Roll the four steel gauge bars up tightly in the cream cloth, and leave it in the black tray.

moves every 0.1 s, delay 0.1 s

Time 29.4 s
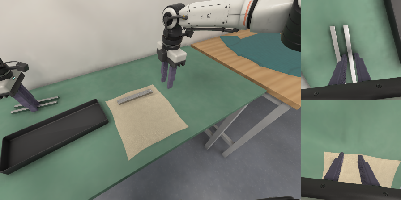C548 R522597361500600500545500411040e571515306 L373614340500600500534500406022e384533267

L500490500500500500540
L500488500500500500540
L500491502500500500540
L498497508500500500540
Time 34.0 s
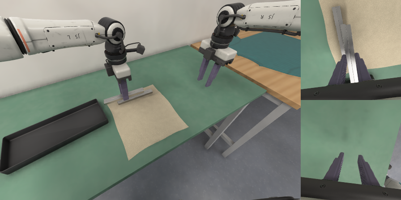C548 R567597364500600500545500411040e599516297 L481603347499600500545500411023e432524293

R506500500 L525499501
L507499500500500499500
hold
hold
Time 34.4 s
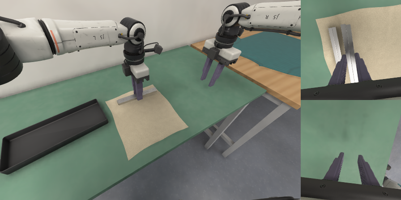C548 R570597364500600500545500411040e600516297 L490603347500600500546500411023e437524294

hold
hold
hold
L495503509
L491508519
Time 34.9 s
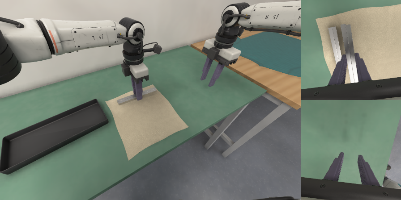C548 R570597364500600500545500411040e600516297 L490603347500600500545500411023e438525295

L490512523
L490513521
L493514513
L497513505
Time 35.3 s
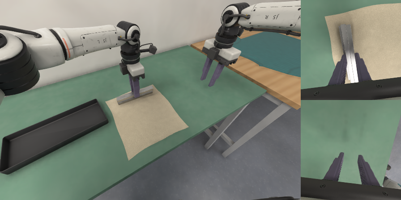C548 R570597364500600500545500411040e600516297 L485608356500600499546499411023e442531295

L500508500
L500501500500500500512
L500500500500500500500
hold
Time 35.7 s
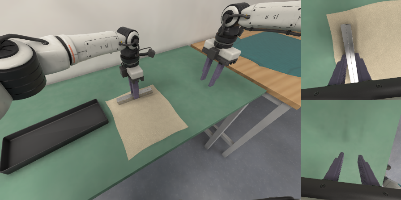C548 R570597364500600500545500411040e600516297 L485612357500600500546500411023e443533296

L501501500
hold
L500500500
hold
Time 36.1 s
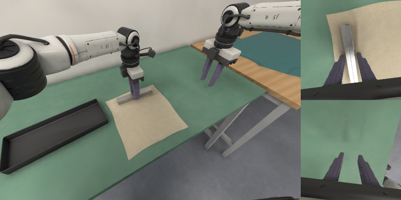C548 R570597364500600500545500411040e600516297 L485612357500600500546500411035e443533296

hold
hold
R488501498499503503524 L501487500
R475502495498506506500 L503474499500501499529
R467502494497508508500 L514473497502505495500
